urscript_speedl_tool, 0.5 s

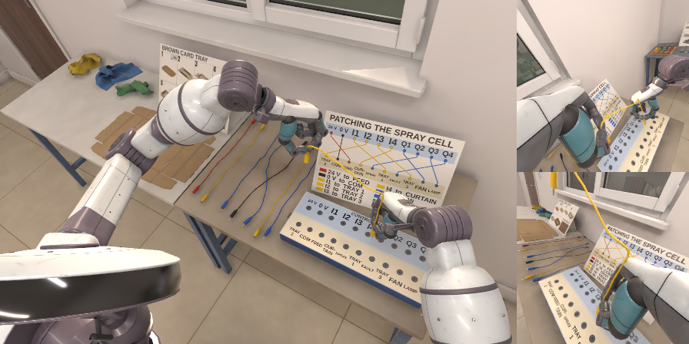R 200 888 475, -32 95 1, 4 1 100, 0, tips 24 47 134, 28 66 136, 9 55 79. L 32 672 585, 12 97 -23, -89 0 -46, 0, tips 25 -46 134, 28 -65 136, 9 -56 79. Base. Camera 1084, -11 78 62, 99 14 0

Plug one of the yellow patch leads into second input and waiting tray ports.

speedl(in_tool([0.050, 0.109, 0.074, 0.09, -0.08, -0.26]), a=5) # right
rq_move(255) # right
set_thumb([0.000, 0.000, 0.000]) # right
set_index([0.000, 0.000, 0.000]) # right
set_middle([0.000, 0.000, 0.000]) # right
speedl(in_tool([-0.105, 0.026, 0.171, -0.06, -0.06, 0.22]), a=5) # left
rq_move(254) # left
set_thumb([0.000, 0.000, 0.000]) # left
set_index([0.000, 0.000, 0.000]) # left
set_middle([0.000, 0.000, 0.000]) # left
set_base([0.000, 0.000, 0.000])
